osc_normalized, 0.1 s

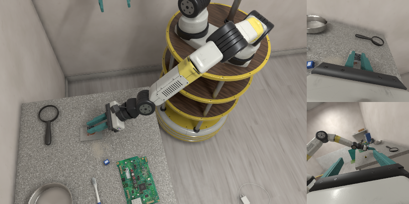R 358 -417 241, 72 69 -7, 68 -72 -13, 110. L 824 -196 47, 61 -60 -52, -70 -71 0, 23. Camera 1054 195 953, -45 -24 -86, -55 83 6

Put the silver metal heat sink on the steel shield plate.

[0.000, 0.000, 0.000, 0.000, 0.000, 0.000, -1.00, 0.015, 0.001, -0.015, 0.002, 0.004, 0.011, 0.70]
